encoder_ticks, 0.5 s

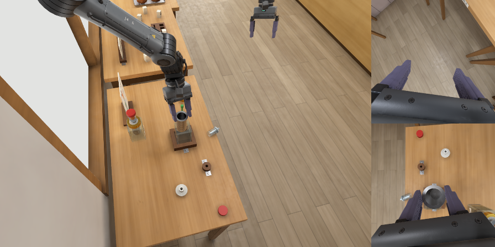R joints 32 97 -79 127 -33 -45 -31, 286 -503 255, 31 -31 -90, -70 -72 0, 49. L joints 69 41 -90 109 -53 -21 -130, 467 69 296, 23 -39 -89, -96 6 -28, 94. Torso joints 651. Base. Camera 485 -956 944, -21 51 -83, 92 39 1
2410,3150,1150,3495,1675,1540,1697,49,2838,2512,1020,3287,1443,1813,572,94,651,0,0,2048

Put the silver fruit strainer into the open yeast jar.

2366,3127,1120,3616,1693,1398,1739,39,2838,2511,1020,3287,1443,1813,572,94,651,0,0,2048
